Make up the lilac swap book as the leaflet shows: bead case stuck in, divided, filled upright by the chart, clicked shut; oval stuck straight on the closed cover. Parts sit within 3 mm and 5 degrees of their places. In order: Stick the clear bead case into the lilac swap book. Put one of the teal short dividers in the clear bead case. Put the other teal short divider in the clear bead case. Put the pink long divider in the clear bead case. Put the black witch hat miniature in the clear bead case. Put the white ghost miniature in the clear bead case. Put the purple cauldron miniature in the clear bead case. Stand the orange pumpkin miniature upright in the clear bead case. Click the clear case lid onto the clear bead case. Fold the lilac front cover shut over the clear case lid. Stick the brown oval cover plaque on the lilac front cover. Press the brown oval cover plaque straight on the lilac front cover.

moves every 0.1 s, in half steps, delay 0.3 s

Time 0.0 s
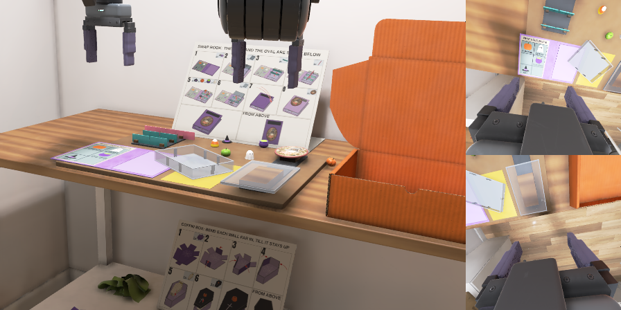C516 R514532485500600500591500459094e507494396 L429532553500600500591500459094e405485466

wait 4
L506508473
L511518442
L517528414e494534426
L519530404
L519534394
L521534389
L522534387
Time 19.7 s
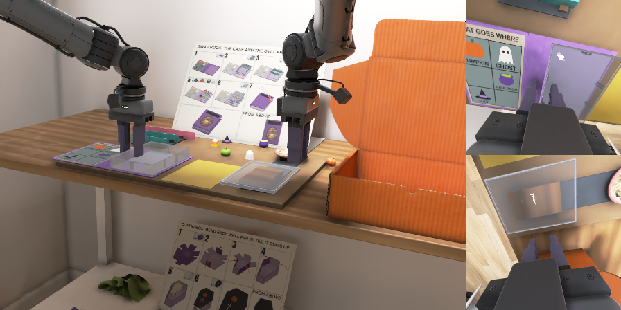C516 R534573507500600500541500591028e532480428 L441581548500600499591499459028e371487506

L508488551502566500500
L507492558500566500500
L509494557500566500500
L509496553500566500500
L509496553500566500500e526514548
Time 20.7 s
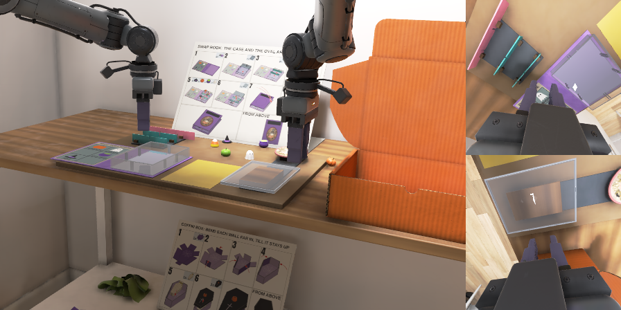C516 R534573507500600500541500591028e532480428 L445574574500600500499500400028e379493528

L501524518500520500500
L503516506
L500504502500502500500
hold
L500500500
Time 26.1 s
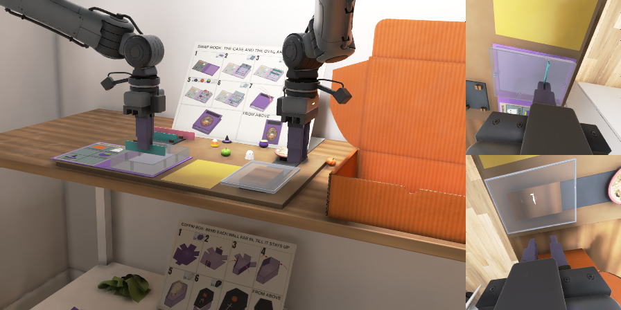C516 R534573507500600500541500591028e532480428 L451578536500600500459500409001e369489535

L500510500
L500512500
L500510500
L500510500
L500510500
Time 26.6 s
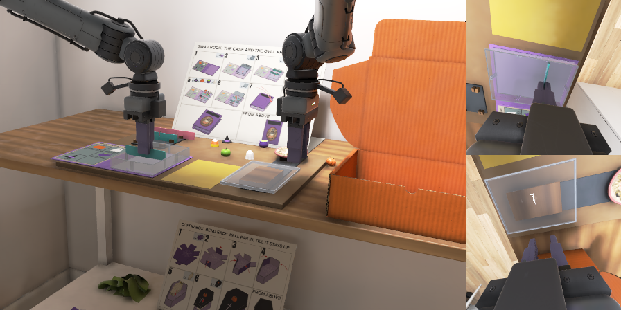C516 R534573507500600500541500591028e532480428 L451581536500600500459500409001e370489537

L500510500
L502510500
L500508500
hold
hold
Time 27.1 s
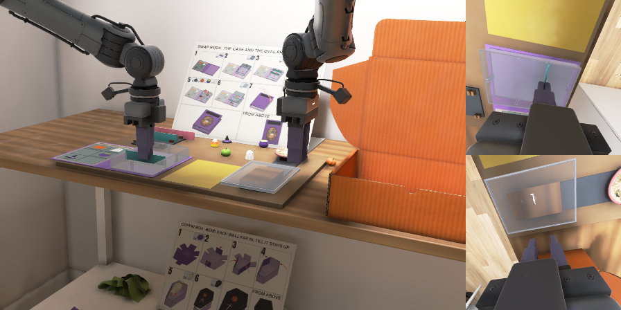C516 R534573507500600500541500591028e532480428 L451584536500600500459500409001e371489537

L500500500
hold
L500500500500498500527
hold
hold
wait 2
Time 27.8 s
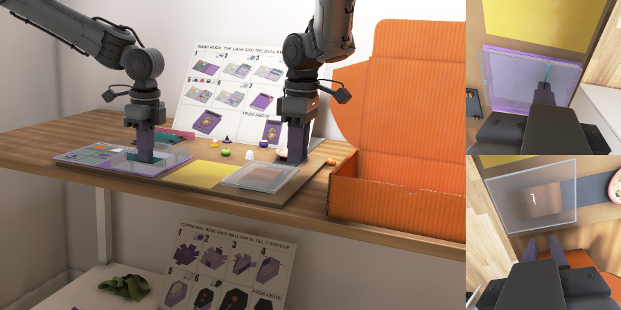C516 R534573507500600500541500591028e532480428 L451585536500600500460500408001e371489537

hold
hold
hold
hold
hold
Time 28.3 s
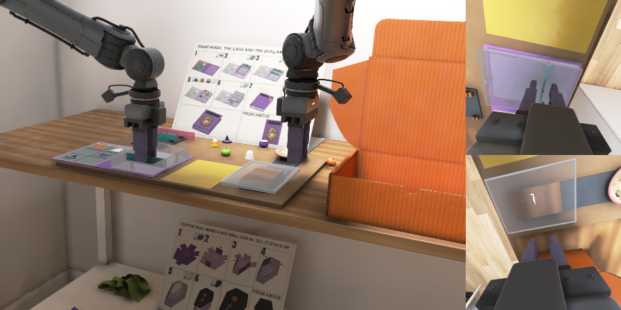C516 R534573507500600500541500591028e532480428 L451585536500600500460500408028e371489537

L500478500
L501458506
L501460530
L502470561
L503480591
L501490605
L500494611
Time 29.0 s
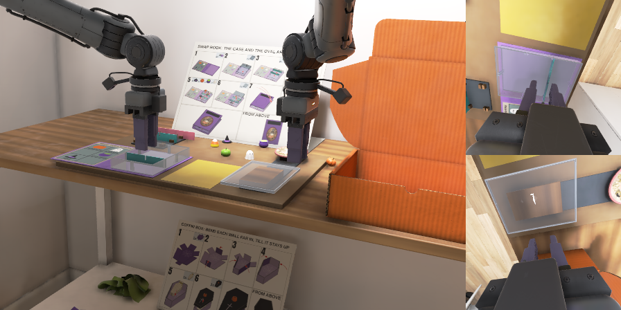C516 R534573507500600500541500591028e532480428 L452576543500600500460500408028e370489533

L500494613
L500494613
L501496609
L502502597
L501508581500502500500
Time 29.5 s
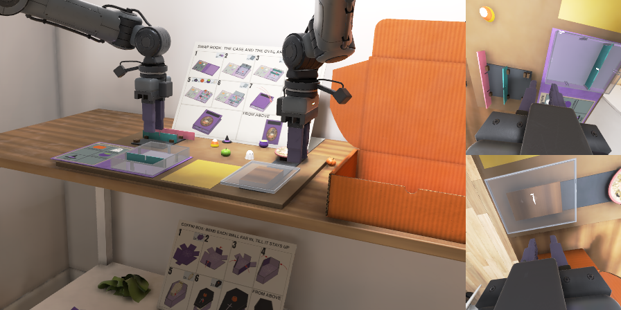C516 R534573507500600500541500591028e532480428 L451574574500600500460500408028e382493534

L501520555
L501526528
L500518510
L499504504
hold
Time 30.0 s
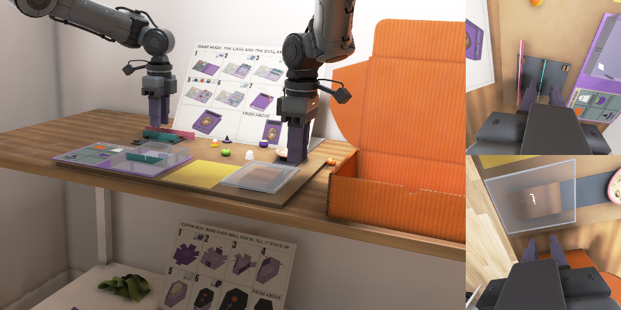C516 R534573507500600500541500591028e532480428 L452578593500600499459499409028e389493546

hold
hold
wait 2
L500516498
L500530498
L500528500
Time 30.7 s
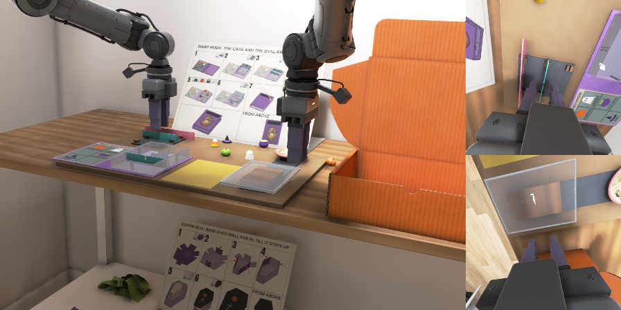C516 R534573507500600500541500591028e532480428 L451579593500600500459500409028e388493547

L502520500
L502512500
L500504500
hold
hold
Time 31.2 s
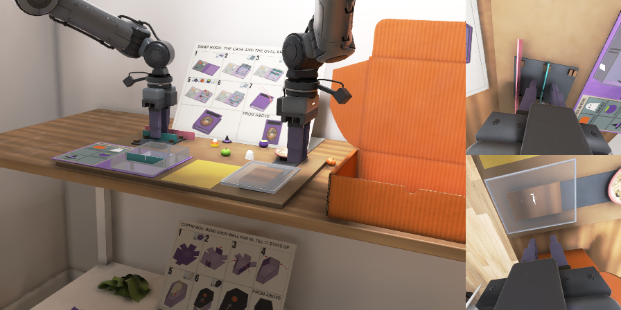C516 R534573507500600500541500591028e532480428 L452585593500600500459500409028e389492549

L500500500500500500472
hold
hold
hold
hold
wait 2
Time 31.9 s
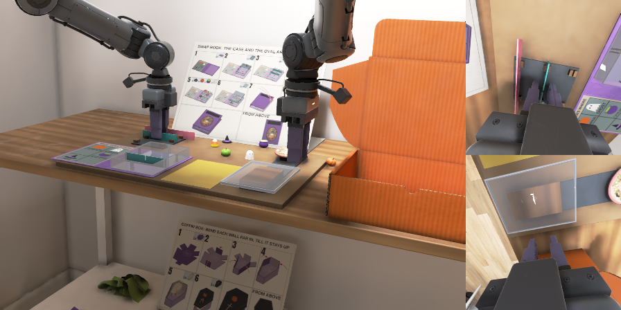C516 R534573507500600500541500591028e532480428 L452585593500600500459500409002e388492549

hold
L500474500
L501452494
L503454469
L506468438
L510484409
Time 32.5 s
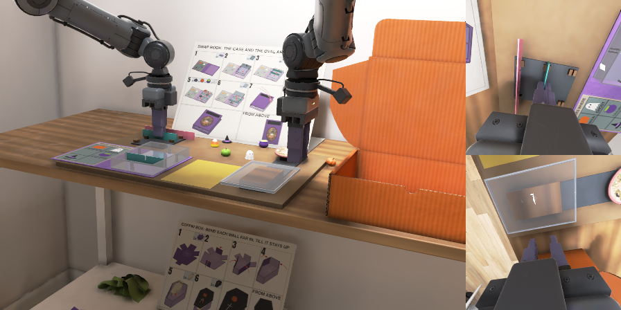C516 R534573507500600500541500591028e532480428 L452579593500600500459500409001e388493547

L511494395
L513498391
L513498393
L511502403
L509506419
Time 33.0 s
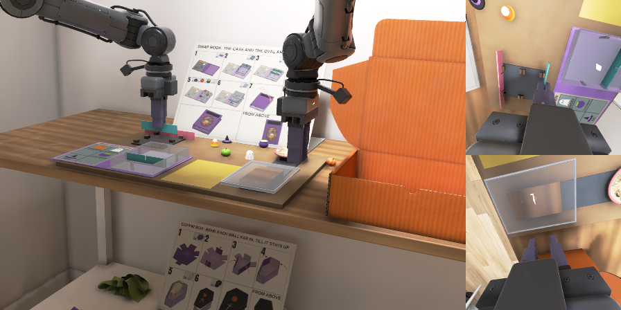C516 R534573507500600500541500591028e532480428 L454575572500600500459500409001e381493534

L505514444
L504518465
L502512486
L501504496
hold
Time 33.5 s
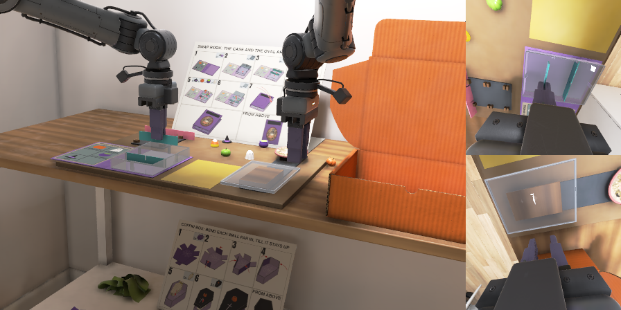C516 R534573507500600500541500591028e532480428 L457577550500600500459500409001e376492534

hold
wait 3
L500502500
L500506502
L500510502
L500510500
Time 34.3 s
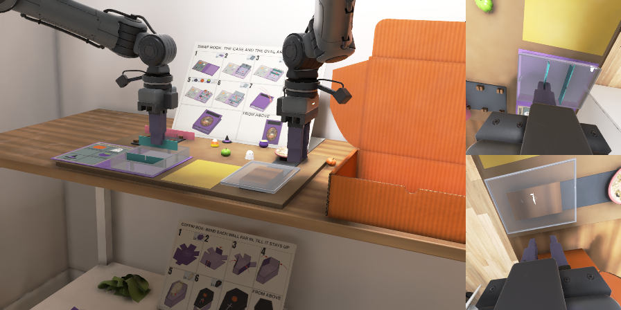C516 R534573507500600500541500591028e532480428 L457578548500600500459500409001e376492534

L498510500
L500510500
L500512500
L500512500
L500510500
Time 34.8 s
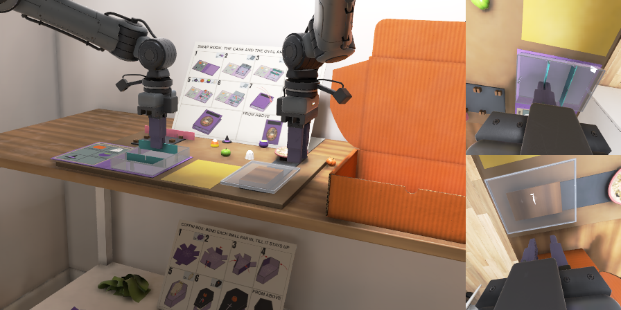C516 R534573507500600500541500591028e532480428 L457581549500600500459500409001e377492536

L500510500
L500510500
L500510500
L500508500
hold
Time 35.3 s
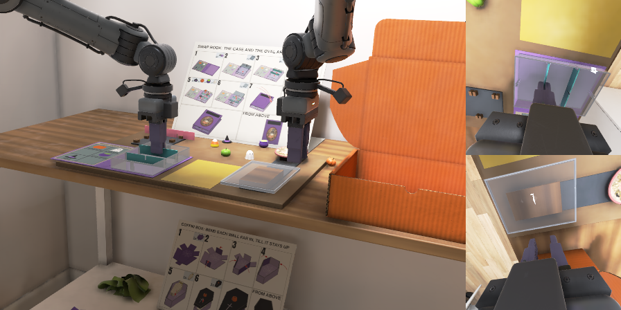C516 R534573507500600500541500591028e532480428 L457584549500600500459500409001e377492537

hold
L500500500500500500527
hold
hold
hold
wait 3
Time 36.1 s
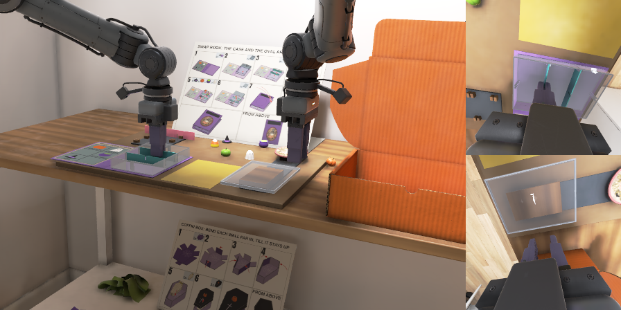C516 R534573507500600500541500591028e532480428 L457585549500600500459500409011e378492538

hold
L500478500
L501458506
L501460530
L500470561
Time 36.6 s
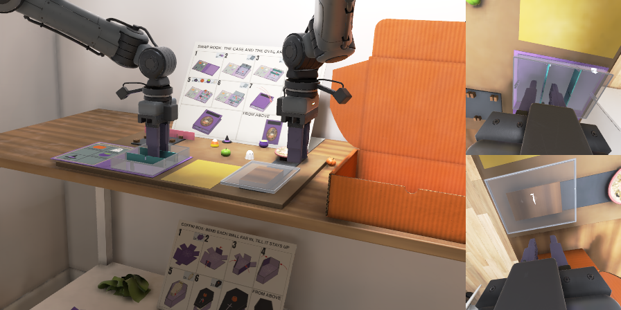C516 R534573507500600500541500591028e532480428 L457583549500600500459500409028e377492537

L500480587
L499490604
L500494611
L502492613
L501492609
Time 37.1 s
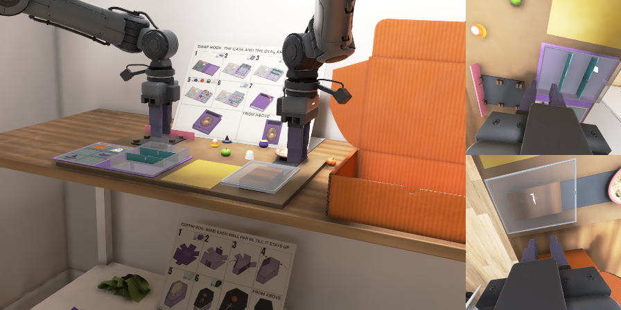C516 R534573507500600500541500591028e532480428 L457575570500600500459500409028e382494535

L501496605
L499502595
L501508579
L500520551
L500526526
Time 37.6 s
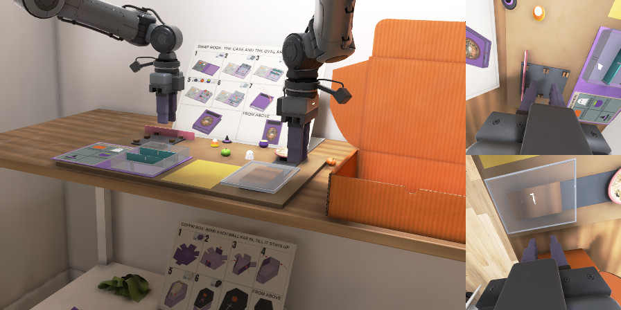C516 R534573507500600500541500591028e532480428 L457574597500600500459500409028e394493549

L500518510
hold
hold
hold
hold
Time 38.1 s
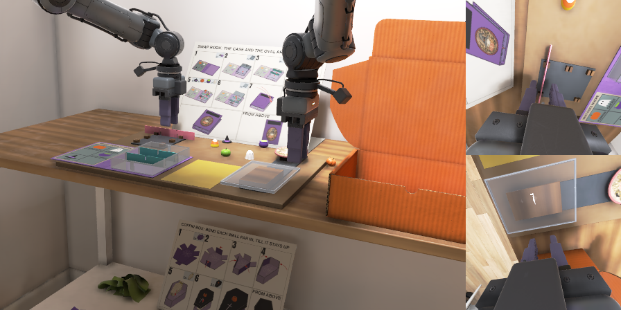C516 R534573507500600500541500591028e532480428 L457579604500600500459500409028e396491555

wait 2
L500514502
L500528502
L498528500
L500520500
L500510500
hold
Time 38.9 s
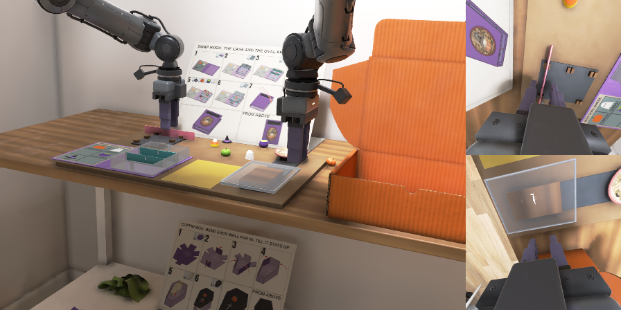C516 R534573507500600500541500591028e532480428 L457583605500600500459500409028e397491557

hold
L500500500500500500472
hold
hold
hold
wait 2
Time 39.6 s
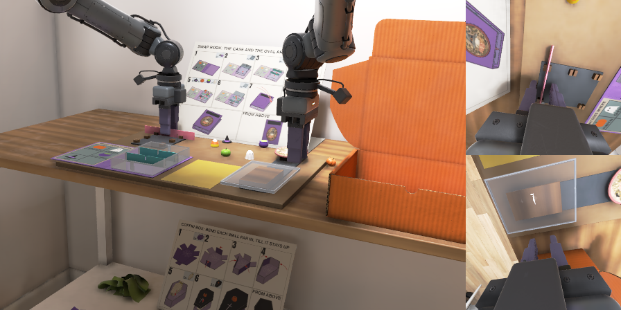C516 R534573507500600500541500591028e532480428 L457585605500600500459500409028e397491557

hold
hold
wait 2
L500476500
L499452496500496500500
L498456474500476500500
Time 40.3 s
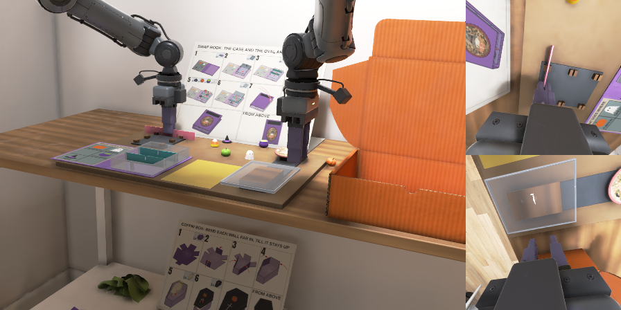C516 R534573507500600500541500591028e532480428 L457585605500600500459500409001e397491557

L497470446500454500500
L497484417500442500500
L497494405500438500500
L496498401500434500500
L494498402500430500500
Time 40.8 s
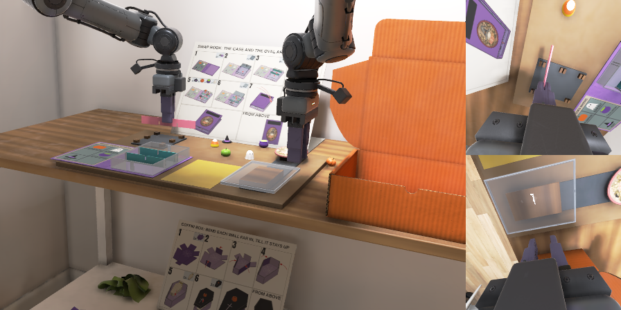C516 R534573507500600500541500591028e532480428 L456575597500600500482500402001e393495542

L494498402500430500500
L495500404500430500500
L496500403500432500500
L497500405500434500500
L496502414500442500500
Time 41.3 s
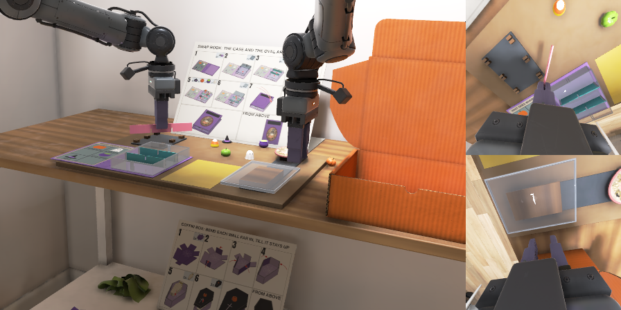C516 R534573507500600500541500591028e532480428 L455574569500600500546500411001e383494521

L496506424500450500500
L497514446500460500500
L499518466500470500500
L500512486500484498500
L499504496
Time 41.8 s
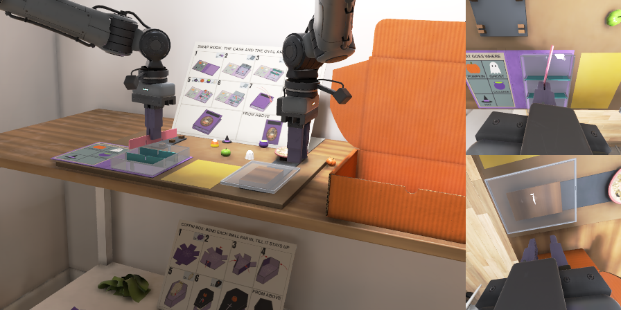C516 R534573507500600500541500591028e532480428 L454575545500600500586500450001e373491517

L500500500500500500500
hold
hold
hold
hold
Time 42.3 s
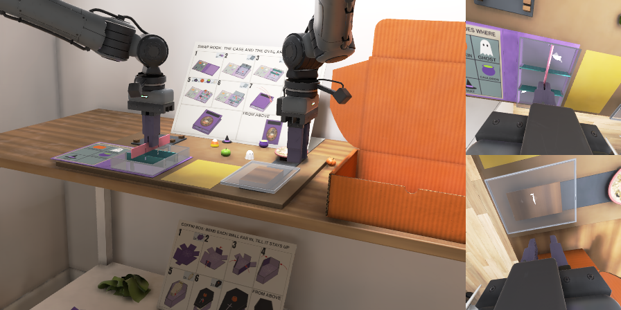C516 R534573507500600500541500591028e532480428 L454577542500600500591500459001e373490516

hold
L500502500
L500506500
L500510500
L500510500
L500510500
L498512500
L500510500
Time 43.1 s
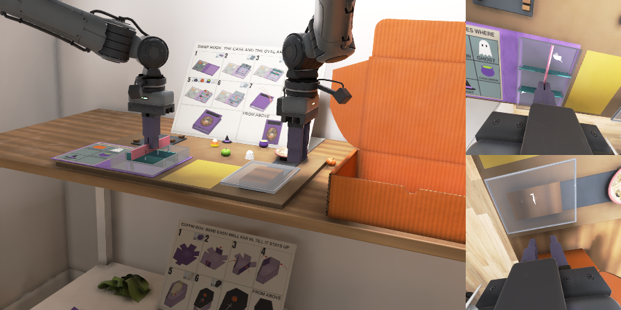C516 R534573507500600500541500591028e532480428 L454579542500600500591500459001e374491516

L500510500
L500510500
L500510500
L500510500
L500510500
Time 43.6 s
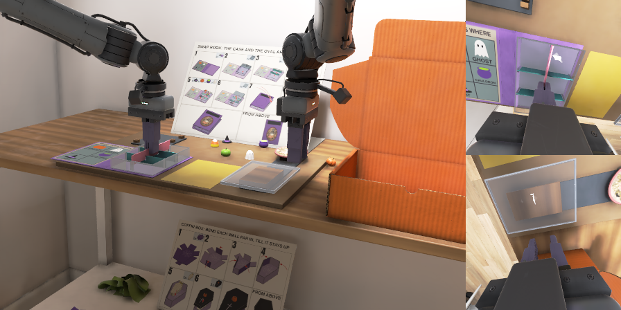C516 R534573507500600500541500591028e532480428 L454582542500600500591500459001e375491516

L500508500
hold
hold
L500500502500500500527
hold
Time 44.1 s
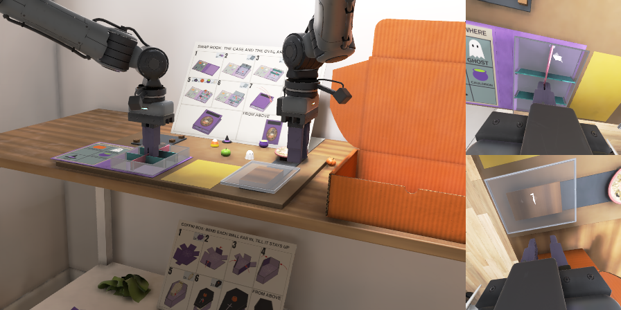C516 R534573507500600500541500591028e532480428 L454585542500600500591500459001e376491516

L500500500
hold
hold
hold
hold
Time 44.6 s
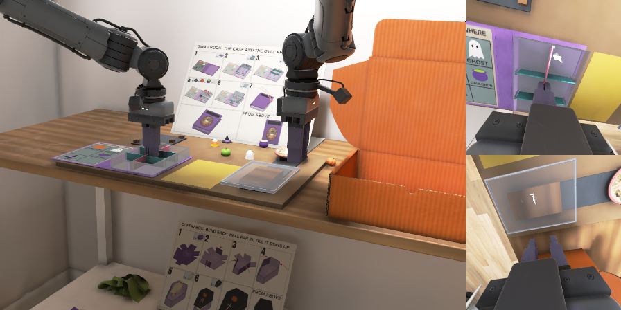C516 R534573507500600500541500591028e532480428 L454585542500600500591500459021e376491516

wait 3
L500478500
L503458504
L518462525
L539472550
L560482571
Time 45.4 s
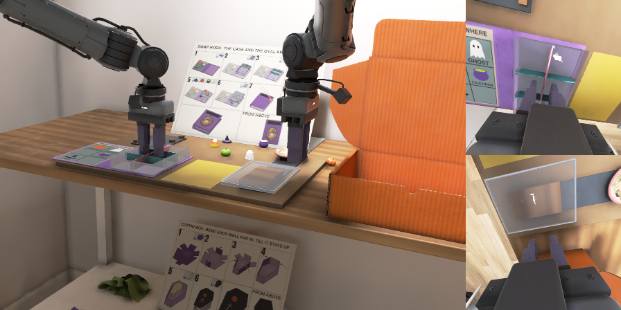C516 R534573507500600500541500591028e532480428 L454581543500600500591500459028e374491516

L568492582
L571496588
L571496590
L571496590
L571496590
